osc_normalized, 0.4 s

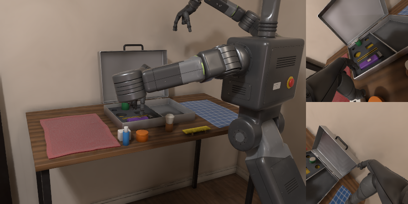R 586 -150 488, 0 0 -100, 100 0 0, 96, tips 15 -12 123, 23 106 124, 6 106 125, -10 40 66, -22 39 60. L 447 255 125, 1 0 -100, -99 17 -1, 63, tips 15 -8 124, 24 -86 126, 6 -86 125, -10 -40 66, -21 -40 59. Base. Camera -552 1003 560, 73 -61 -30, -63 -77 4

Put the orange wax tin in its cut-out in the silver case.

[-0.002, 0.002, 0.001, 0.000, 0.000, 0.000, -1.00, 0.000, 0.000, 0.000, 0.000, 0.000, 0.000, 0.000, 0.000, 0.000, 0.000, 0.000, 0.000, 0.000, 0.000, 0.000, -0.365, 0.144, -0.194, 0.007, 0.003, -0.066, -0.40, 0.000, 0.009, 0.000, 0.000, -0.006, 0.000, 0.000, -0.006, 0.000, 0.000, 0.000, 0.000, 0.000, 0.000, 0.000, 0.000, 0.000, 0.000]
